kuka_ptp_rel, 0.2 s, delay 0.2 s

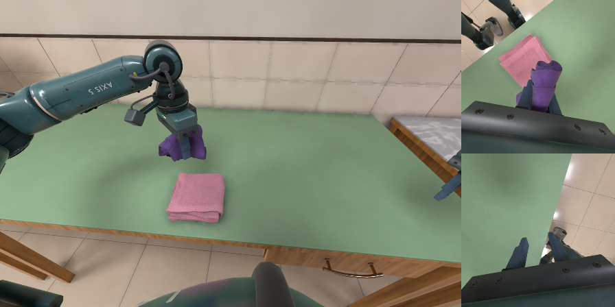R joints 102 78 -93 108 -85 98 -90, 398 -396 964, 0 -1 -100, -86 -51 1, 41. L joints 90 47 -75 107 -85 104 21, 436 197 984, 0 0 -100, 64 77 0, 20. Torso joints 336. Base. Camera 113 15 1274, 75 14 -65, 18 -98 0

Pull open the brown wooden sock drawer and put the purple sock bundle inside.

R: PTP_REL {A1 -0.01, A2 -0.15, A3 -0.01, A4 -0.06, A5 0.00, A6 0.03, A7 0.08}
L: PTP_REL {A1 -0.08, A2 0.04, A3 -0.03, A4 -0.15, A5 -0.06, A6 -0.07, A7 -0.20}
L: GRIP(10.7)
SET_base({forward -3.7, left -3.1, turn_left -0.82})
